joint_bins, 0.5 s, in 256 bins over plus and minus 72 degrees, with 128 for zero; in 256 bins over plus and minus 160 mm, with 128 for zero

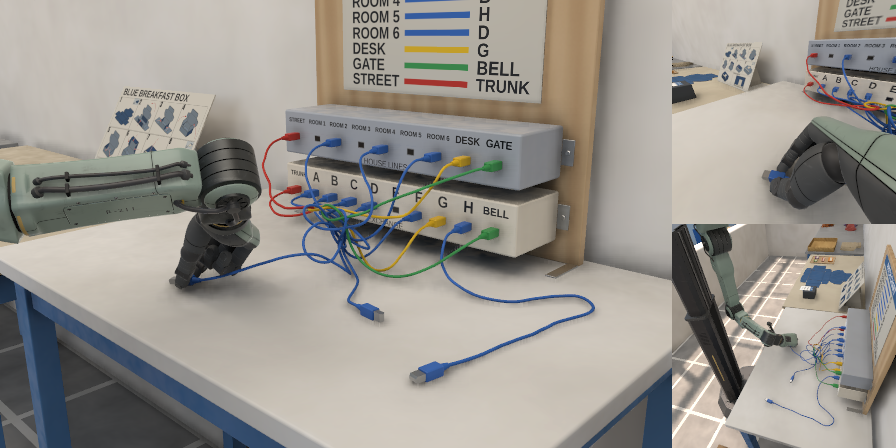R joints 54 -9 102 48 -94 -40, 385 -112 17, -2 56 -83, 100 2 -1, 1, tips 22 41 149, 22 70 150, 8 52 83, -13 49 75. Torso joints 757. Base. Camera -422 -690 366, 88 38 -27, 39 -92 -2

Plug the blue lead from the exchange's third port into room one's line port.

128 128 135 129 123 133 0 128 128 128 128 128 128 128 129 124 128 129 124 128 128 128 128
